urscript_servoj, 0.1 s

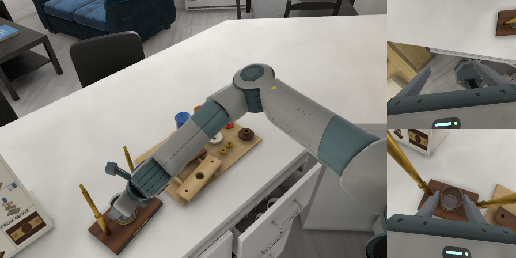R joints 87 33 -103 109 -133 69 81, 704 -120 81, 57 6 -82, 11 -99 0, 68. L joints 110 46 -96 103 105 -94 57, 590 260 276, 0 0 -100, 0 -100 0, 128. Torso joints 799. Base. Camera 230 130 829, 43 -58 -70, -84 -54 -7
servoj([1.5186, 0.5815, -1.7890, 1.9027, -2.3188, 1.1974, 1.4138]) # right
rq_move(120) # right
servoj([1.9116, 0.7979, -1.6841, 1.7974, 1.8286, -1.6448, 0.9971]) # left
rq_move(0) # left
set_torso([0.799])
set_base([0.000, 0.000, 0.0000])

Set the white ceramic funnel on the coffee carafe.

servoj([1.5579, 0.6139, -1.7717, 1.9806, -2.2859, 1.2444, 1.4261]) # right
servoj([1.9117, 0.7983, -1.6836, 1.7988, 1.8286, -1.6450, 0.9981]) # left
set_base([0.000, 0.000, 0.0004])
